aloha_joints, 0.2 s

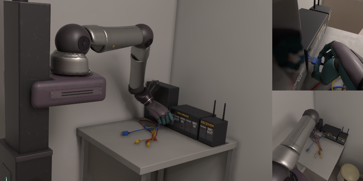R joints -12 88 30 62 84 -70 1, 663 150 31, 51 -1 -86, 3 -100 2, 6, tips 18 32 107, 18 63 108, 6 45 62, -11 43 55, -22 42 50. Torso joints 830. Base. Camera -484 -1042 556, 60 77 -22, 79 -60 7
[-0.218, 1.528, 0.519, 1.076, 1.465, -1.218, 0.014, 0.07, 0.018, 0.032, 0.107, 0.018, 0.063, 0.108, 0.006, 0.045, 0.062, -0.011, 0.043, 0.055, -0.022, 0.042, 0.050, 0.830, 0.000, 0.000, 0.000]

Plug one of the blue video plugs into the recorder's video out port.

[-0.216, 1.536, 0.521, 1.042, 1.469, -1.215, -0.013, 0.00, 0.021, 0.057, 0.092, 0.023, 0.040, 0.093, 0.006, 0.045, 0.062, -0.010, 0.043, 0.055, -0.021, 0.042, 0.050, 0.830, 0.000, 0.000, 0.000]
